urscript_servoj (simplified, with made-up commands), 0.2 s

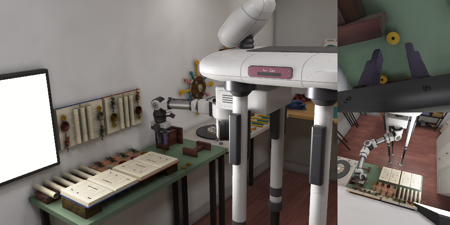R joints 56 87 -90 67 84 -90 -78, 831 -256 67, 0 -7 -100, -100 1 0, 37. Torso joints 549. Base. Camera -456 1153 723, 64 -73 -25, -76 -65 -5
servoj([0.9724, 1.5269, -1.5744, 1.1706, 1.4651, -1.5657, -1.3659])
rq_move(169)
set_torso([0.549])
set_base([0.000, 0.000, 0.0000])

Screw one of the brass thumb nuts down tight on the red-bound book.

servoj([0.9713, 1.5060, -1.5831, 1.1642, 1.4488, -1.5485, -1.3706])
set_base([0.000, 0.000, 0.0001])
